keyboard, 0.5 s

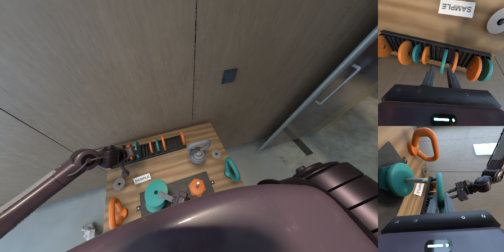R -124 658 98, -92 15 35, -16 -99 -1, 14. L -316 652 302, -1 87 49, -93 17 -33, 30. Base. Camera 821, 0 80 60, 100 0 0

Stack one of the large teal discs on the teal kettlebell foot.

R> a25 f29 s16 e2 j8 x14 L> a11 f21 w36 k5 e2 j8
